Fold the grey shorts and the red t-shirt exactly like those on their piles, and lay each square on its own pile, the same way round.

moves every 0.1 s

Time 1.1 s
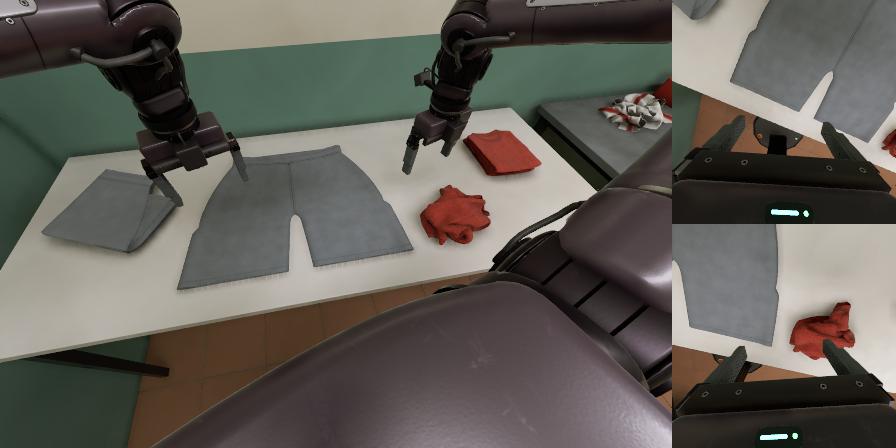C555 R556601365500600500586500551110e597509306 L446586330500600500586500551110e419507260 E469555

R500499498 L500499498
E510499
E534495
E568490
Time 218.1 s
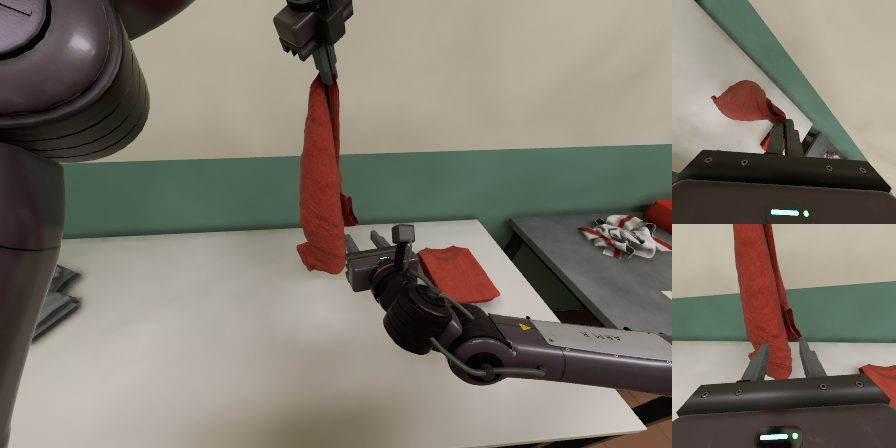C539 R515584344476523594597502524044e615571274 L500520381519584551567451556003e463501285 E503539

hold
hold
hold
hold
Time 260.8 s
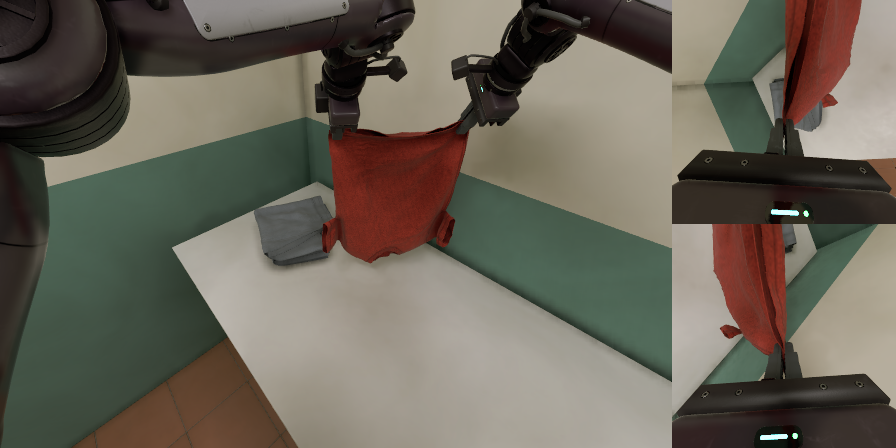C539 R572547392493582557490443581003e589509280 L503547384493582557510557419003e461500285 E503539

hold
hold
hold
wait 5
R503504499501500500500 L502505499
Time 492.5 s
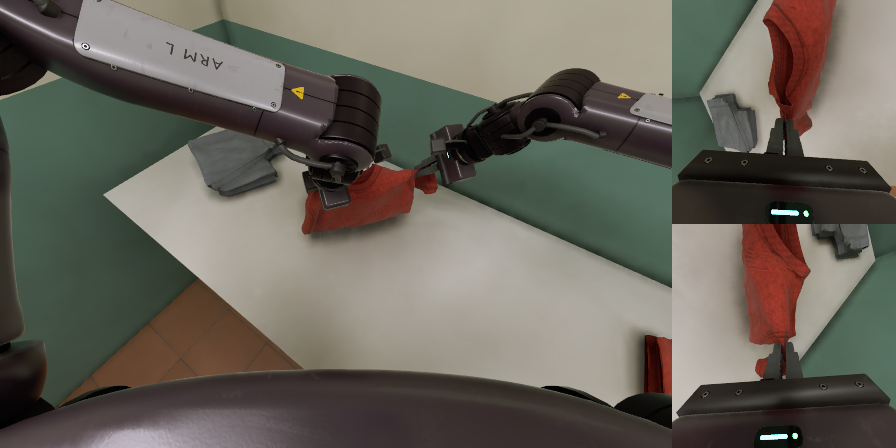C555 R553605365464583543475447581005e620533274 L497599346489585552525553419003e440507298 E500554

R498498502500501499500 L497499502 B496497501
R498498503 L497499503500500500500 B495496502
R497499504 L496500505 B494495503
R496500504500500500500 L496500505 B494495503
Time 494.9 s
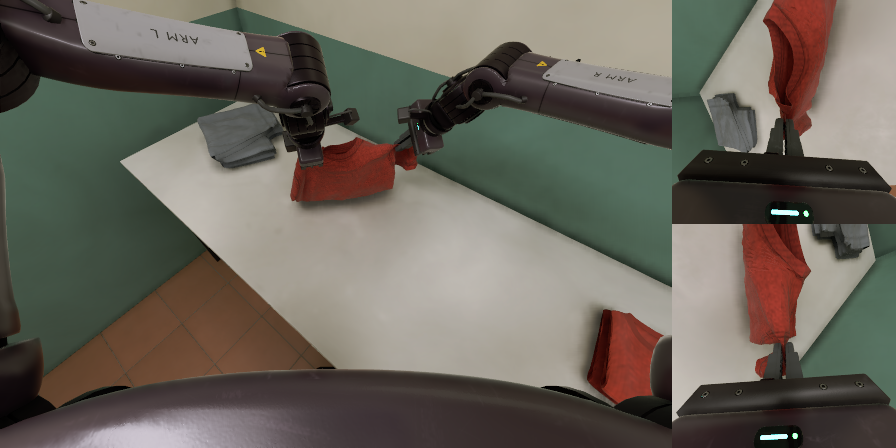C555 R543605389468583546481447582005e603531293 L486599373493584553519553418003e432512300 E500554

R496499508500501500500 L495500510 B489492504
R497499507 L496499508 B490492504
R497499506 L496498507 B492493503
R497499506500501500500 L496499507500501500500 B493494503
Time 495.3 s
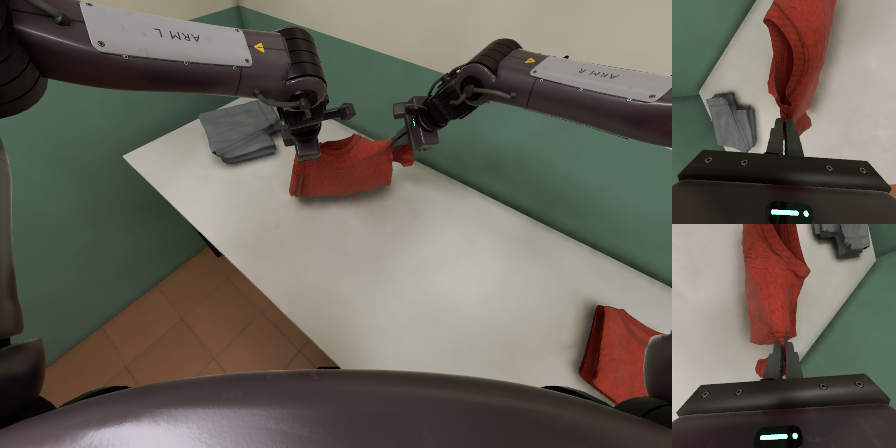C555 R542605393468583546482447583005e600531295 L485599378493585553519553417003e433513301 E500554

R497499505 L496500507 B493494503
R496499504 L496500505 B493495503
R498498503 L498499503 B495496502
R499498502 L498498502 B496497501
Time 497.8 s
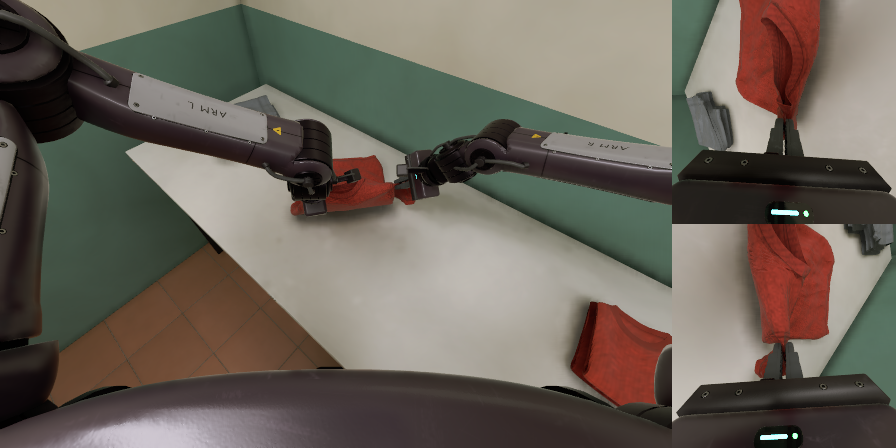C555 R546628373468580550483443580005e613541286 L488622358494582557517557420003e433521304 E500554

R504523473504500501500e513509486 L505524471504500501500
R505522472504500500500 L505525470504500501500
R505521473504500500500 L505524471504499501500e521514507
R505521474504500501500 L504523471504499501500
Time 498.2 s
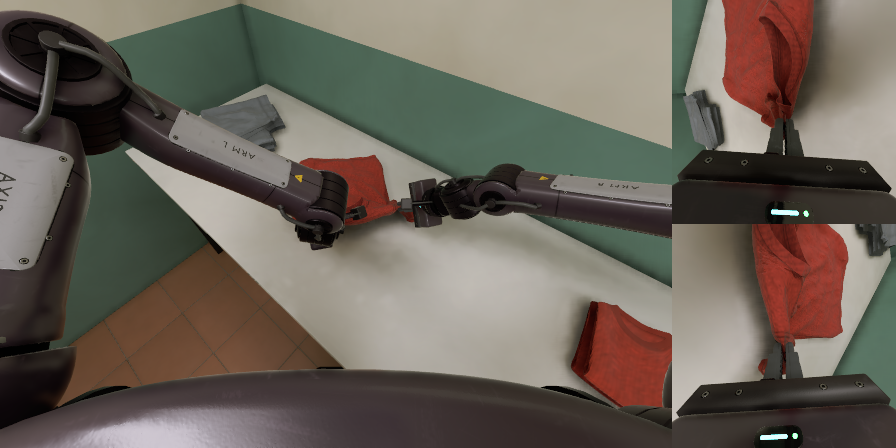C555 R548637362467577555484438577005e619545279 L491633346492578562516562423003e440527307 E500554

R504519475504500501500 L504522472504500501500
R504518476504500501500e510516484 L504521474504500501500
R504515478504500501500e510516483 L504519476504500501500
R504514479504500500500 L504517477504500501500
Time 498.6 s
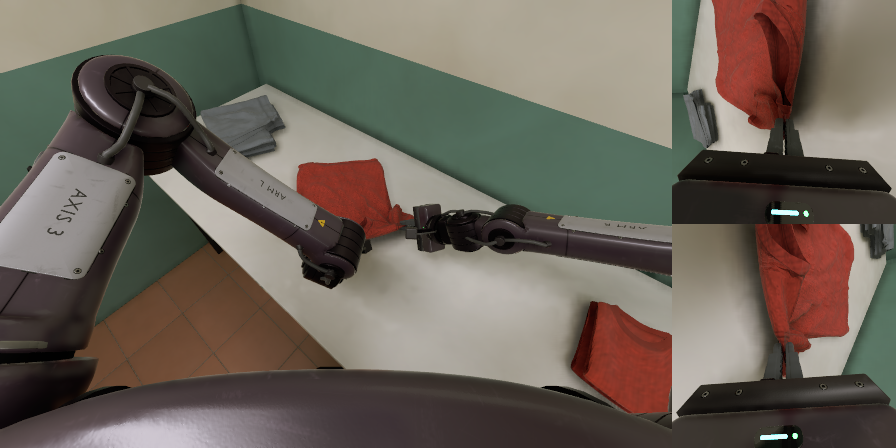C555 R550645352466573560485433573005e623551272 L493642335492574566515567427003e450535309 E500554

R503511481503500500500 L504515478503500501500
R503510482503500501500 L503514480503499501500
R503508483503500501500e505510487 L502512482503499500500
R503507485502500500500e505508488 L502510484503500500500
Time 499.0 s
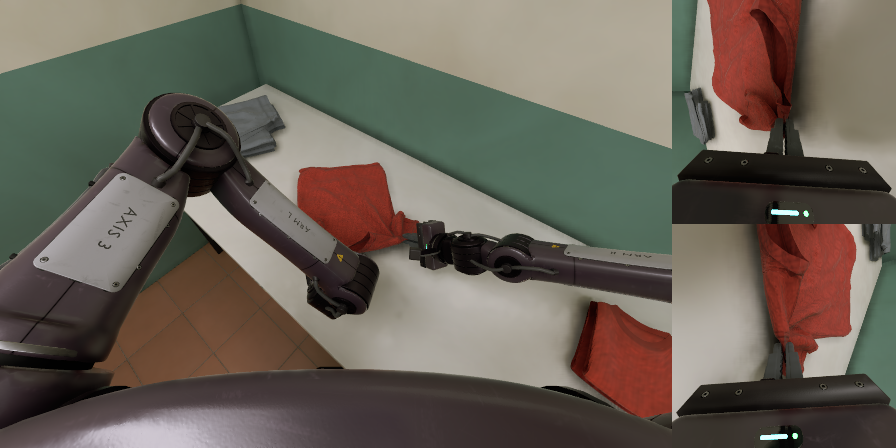C555 R552650345466570563486430570005e626555266 L495648327491572569515570430003e460544309 E500554

R502505486502500500500 L502508485
R501504487 L501507486501500501500
R502503488501500500500 L501506488
R502502490 L501505489502500500500
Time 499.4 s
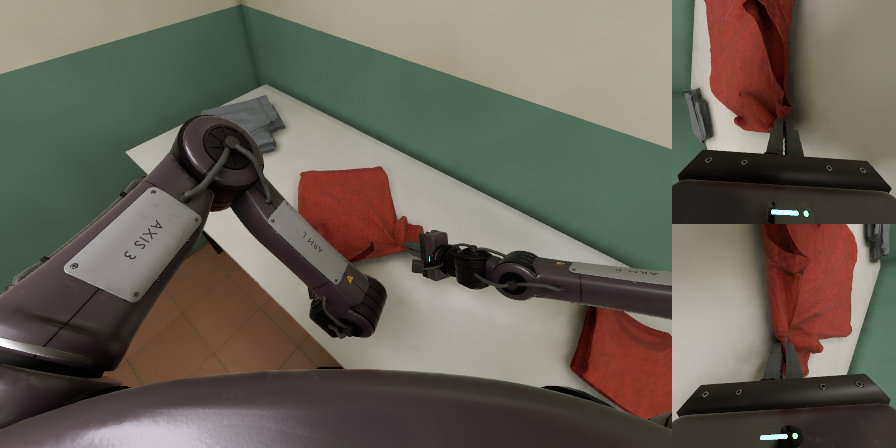C554 R553652340466569564486429569005e627557262 L496652322490570570514571431003e465549308 E500554

R501501492501500500500 L501503491e514503496
R500501493502500500500 L500502493e512499496
hold
R500499498500500500500 L499500498
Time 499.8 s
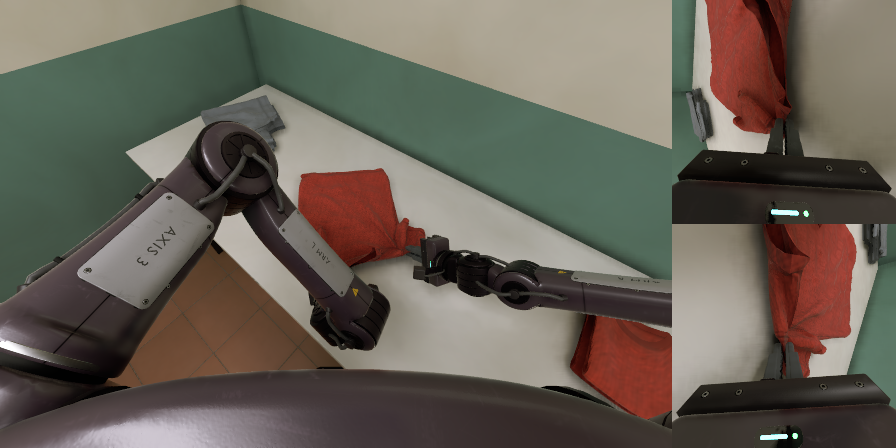C554 R553653338465568565486428568005e628557261 L496652320491569571514572432003e470550306 E500554

hold
hold
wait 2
L499500498
hold
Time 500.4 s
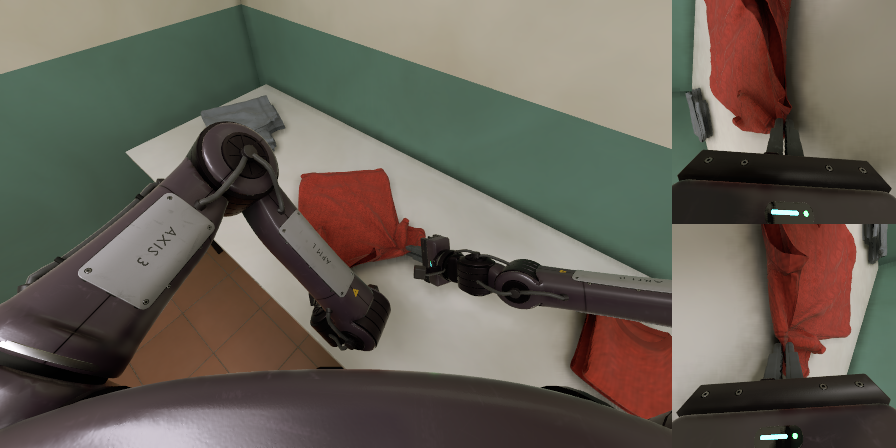C554 R553652338465568565486428568005e628557261 L496653319491570571514572432003e470551306 E500554

hold
hold
R499498499500500500504 L499498499500499500510
R499496499500500500510 L499496499501499500512
R500495499 L499496499e504496499
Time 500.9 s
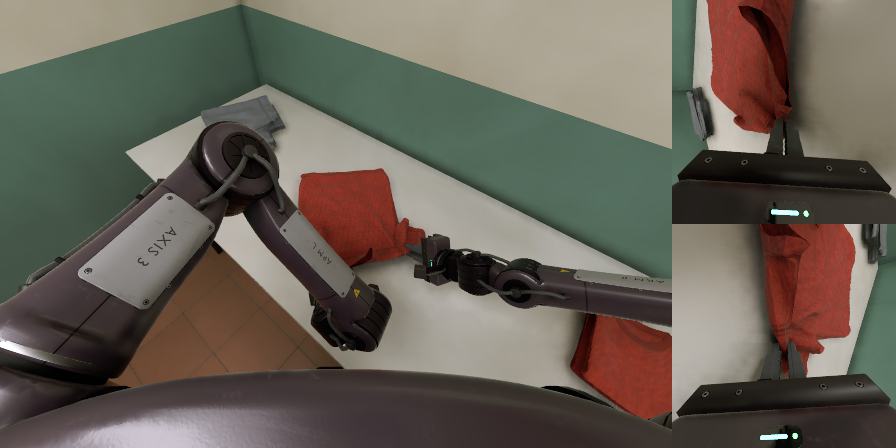C554 R553652338465568564486428568010e628557260 L496652319490569571514572432003e470550306 E500554

R499496499501500500512e501501497 L499496499500500500519e503494499
L499497499e500495501
R499498499 Le500498499
hold
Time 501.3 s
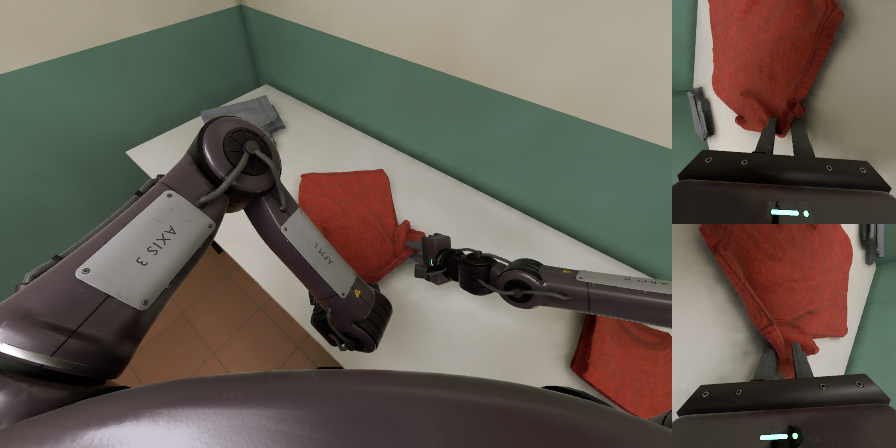C554 R553651338465568565486428568022e628557259 L496651319490569571514572432022e471548306 E500554

L499499499
R500499498 L500498498500500499500
R500499497 L500499497499500499500
R501497495 L500498494498501499500
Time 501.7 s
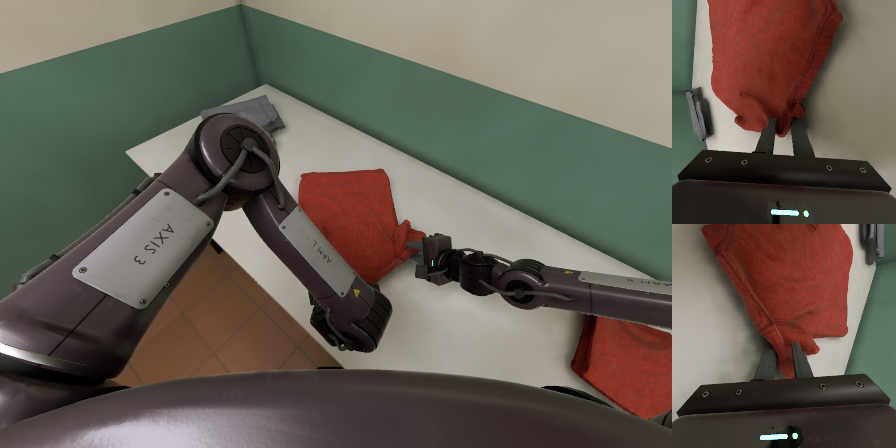C554 R553650337465568565486428568022e629557259 L496650319491570571515571431022e471548306 E500554

R502496492 L499496492497501498500
R503494489 L499494489497501498500
R504493487500499500503 L499493487497501498503
R506492486 L499492486497501498500
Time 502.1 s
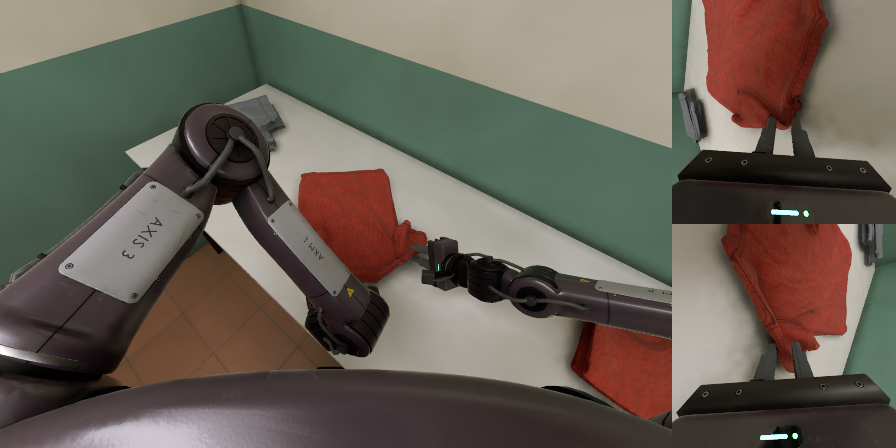C554 R556648333465568565486428568022e630555254 L497648314494574567516567428022e468546307 E500554

R506491486500500500500 L497491487497501498504
R507490488499501499500 L495490488497502499500e497484500
R508490490497503498508 L493490490496502499504e497476499
R509488492493505497500 L489489493494502500500e483475502
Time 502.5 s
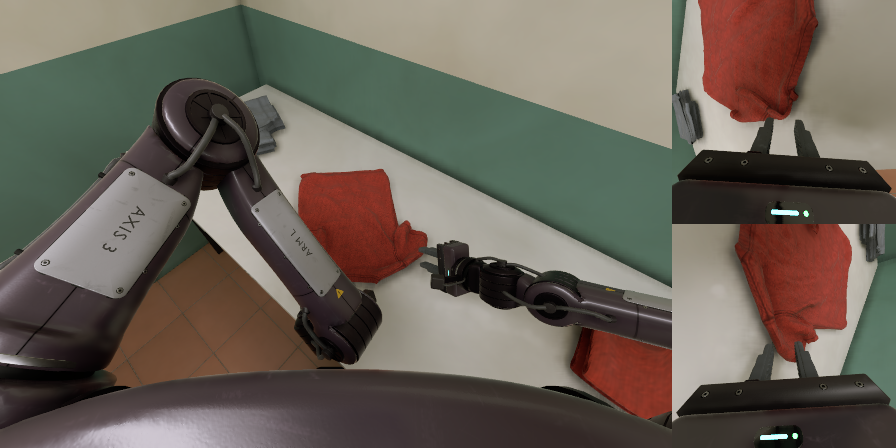C554 R559644328468571563486431571030e632553246 L494644310497578563515563423030e467539307 E500554

R510486494490507495503 L485487497492503501504e467476504
R511483497490508494500 L481484500491504501500e454472503
R513482497489508494504 L477481502491504501504
R515479498489507494500 L474479504491504501500
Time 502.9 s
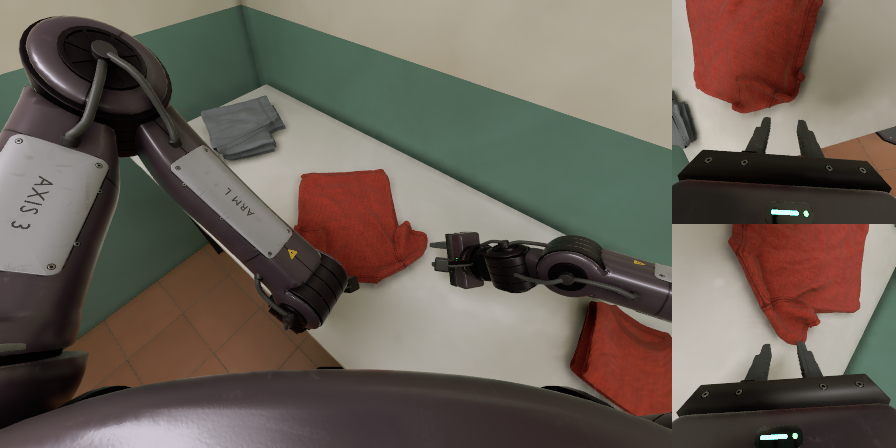C554 R565637326481582554490444582037e633550244 L486637310499585552509552415038e449528308 E500554

R518477499489508494504 L471478506491504501503
R519475500489508494500 L468475508491504501500
R519473501489508494504 L465473509491504501504e422489469
R520472502489508494500 L462473511491504502500e420507464
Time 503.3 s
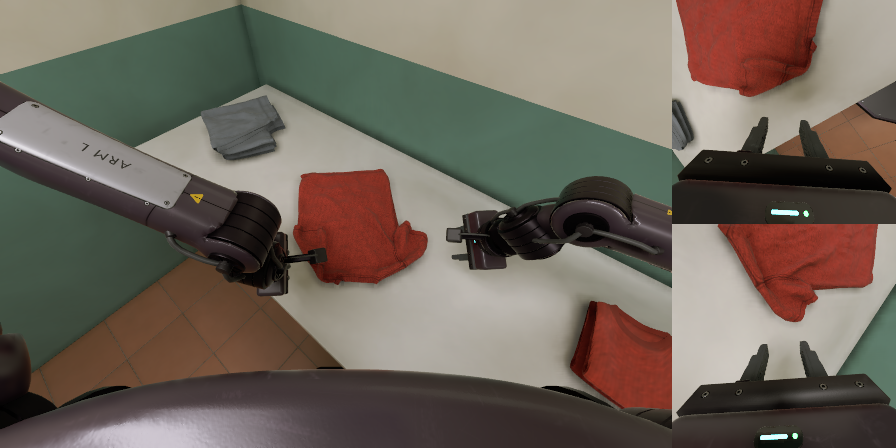C554 R574626327494591542496458591045e632548248 L472626314500592540503540408045e417518298 E500554

R520473503490508495500 L462474512492503502500e434509462
R512482502494505497500 L476484507e465503476
L492494502499501500500e490499491
R502500499
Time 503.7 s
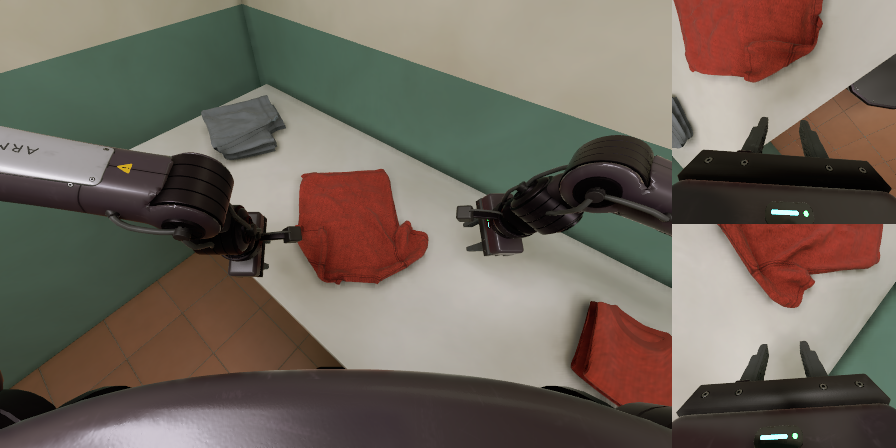C554 R579620328500594535500465594045e632545253 L464620317500594534500534406045e399520287 E500554

hold
hold
hold
hold
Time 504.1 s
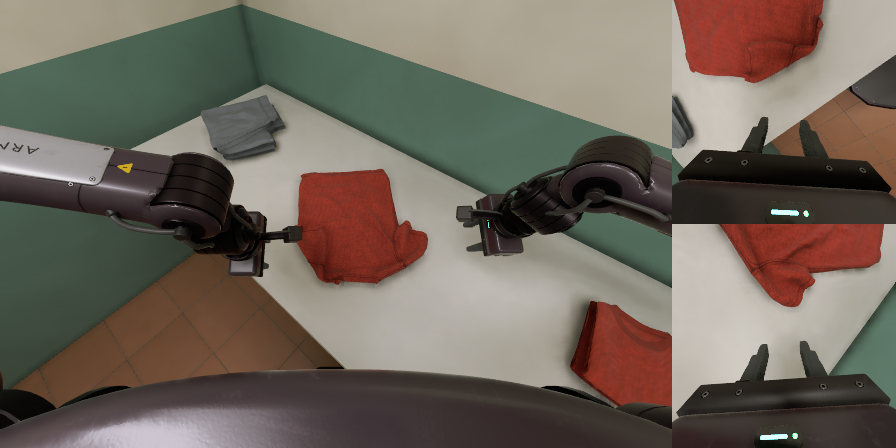C554 R579620328500594535500465594045e631545253 L464620317500594535500535406045e399520287 E500554

R498499499 L499500499
hold
hold
hold
B500503496
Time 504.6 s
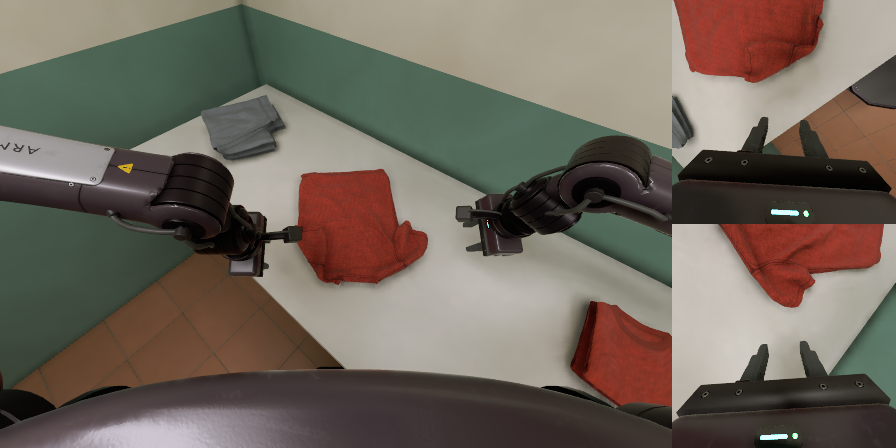C554 R579620328500594535500465594045e631545253 L464620317500594535500535406045e399520287 E500554

B501507489
B503513481
B504518474
B505524467
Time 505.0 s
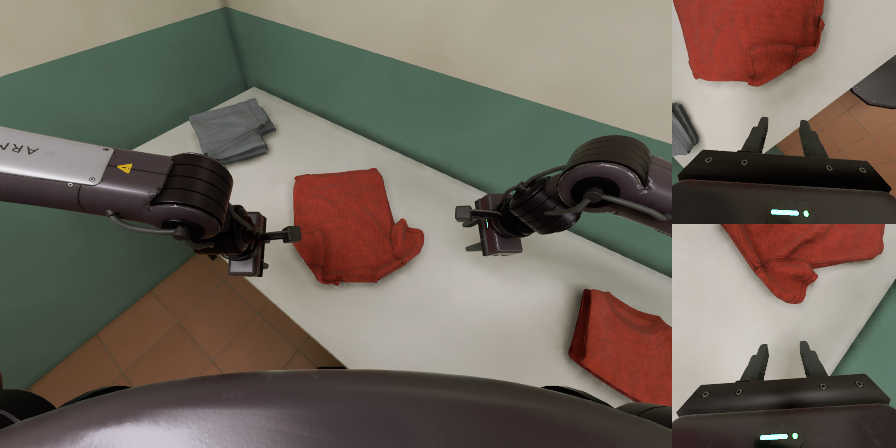C554 R578620328500594535500465594045e632545255 L463620317500594535500535406045e399520286 E500554

B506528460
B507533454
B508536448
B509540441
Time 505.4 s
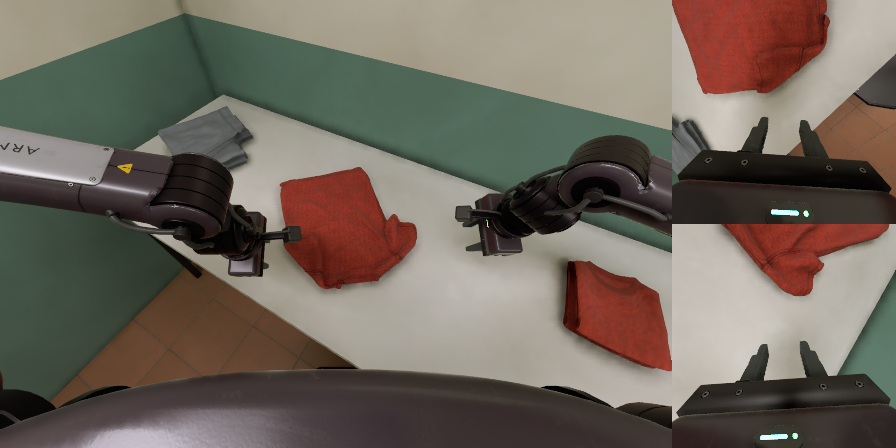C554 R578620328500594535500465594045e632545256 L464620317500594535500535406045e399520285 E500554

B510544436
B511548432
B512550429
B513552425
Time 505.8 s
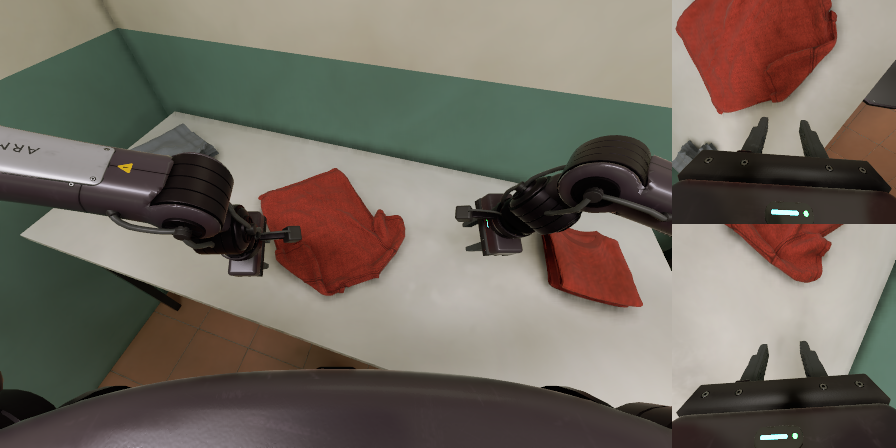C554 R578620328500594535500465594045e633545257 L464620318500594535500535406045e400520284 E500554

B514554421
B515555419
B515556419
B514557417
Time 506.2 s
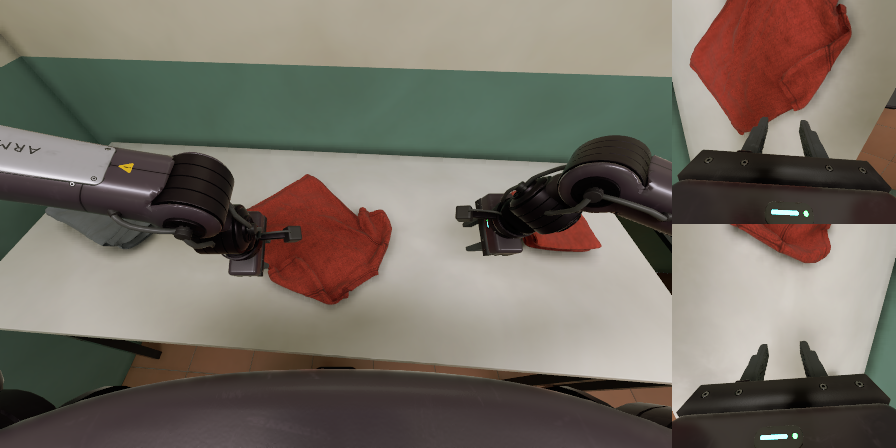C554 R579620328499594535500465594045e633545257 L464620318500594535500535406045e400520284 E500554

B514557417
B514556418
B514555421
B514554422
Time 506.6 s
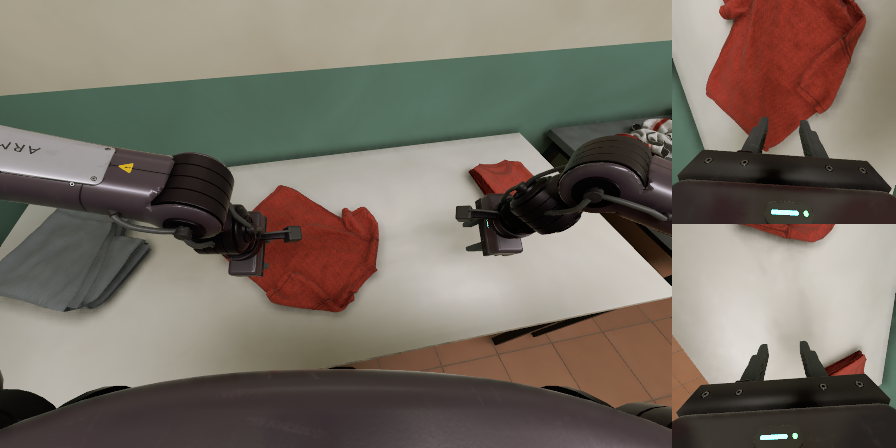C554 R579620328500594535500465594045e632545253 L464620318500594535500535406045e399520288 E500554

B513552425
B512549428
R500499499 B511546433
B510543437
